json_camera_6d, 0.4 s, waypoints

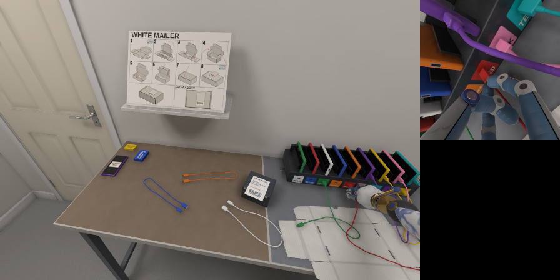R 640 221 839, 14 -2 99, -10 99 3, 11, tips 0 28 103, 7 0 144, -7 0 143. Base. Camera 721, 0 -80 -60
{"arm": {"position": [0.640, 0.221, 0.839], "rotation": [0.985, 0.101, -0.139, -0.097, 0.995, 0.034], "gripper": 0.011, "thumb": [0.000, 0.028, 0.103], "index": [0.007, 0.000, 0.144], "middle": [-0.007, 0.000, 0.143]}, "base": [0.000, 0.000, 0.000]}

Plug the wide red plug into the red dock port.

{"arm": {"position": [0.640, 0.223, 0.842], "rotation": [0.985, 0.100, -0.140, -0.096, 0.995, 0.036], "gripper": 0.018, "thumb": [0.000, 0.028, 0.101], "index": [-0.009, -0.003, 0.134], "middle": [0.012, -0.005, 0.131]}, "base": [0.000, 0.000, 0.001]}
